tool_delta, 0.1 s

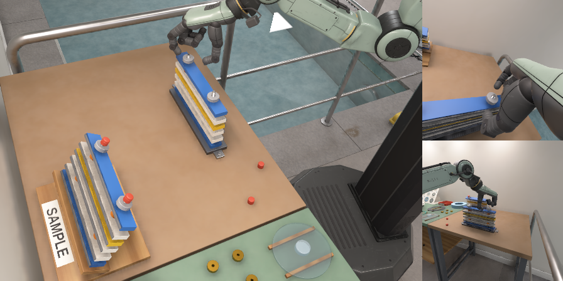R 7 650 851, -19 97 -15, -97 -16 19, 36, tips 19 18 137, 20 94 138, 8 52 86, -14 50 76. Base. Camera 812, 7 75 66, 100 -9 0

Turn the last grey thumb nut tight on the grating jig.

R499494503487488497510t501492511i500507512m500500503r500499503 B500500500
